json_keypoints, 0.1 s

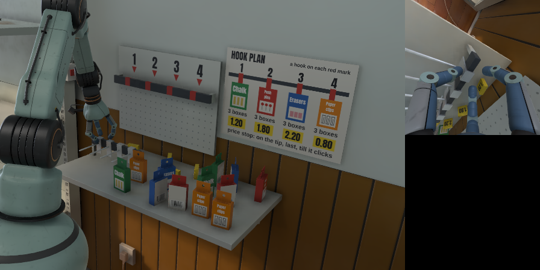R 455 261 86, 25 0 -97, 97 -1 25, 43, tips 0 -29 147, 25 15 147, -26 15 147. Base. Camera -575 -799 626, 81 48 -34, 53 -85 6
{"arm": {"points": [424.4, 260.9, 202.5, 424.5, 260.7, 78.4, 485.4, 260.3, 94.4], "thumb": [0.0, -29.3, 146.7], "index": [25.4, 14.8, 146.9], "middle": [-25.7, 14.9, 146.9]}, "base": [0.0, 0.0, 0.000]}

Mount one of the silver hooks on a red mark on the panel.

{"arm": {"points": [424.7, 260.9, 202.2, 428.8, 260.8, 79.2, 481.6, 260.4, 93.0], "thumb": [0.0, -27.6, 146.7], "index": [20.5, 11.9, 146.9], "middle": [-20.8, 12.0, 146.9]}, "base": [-0.1, 0.1, 0.000]}
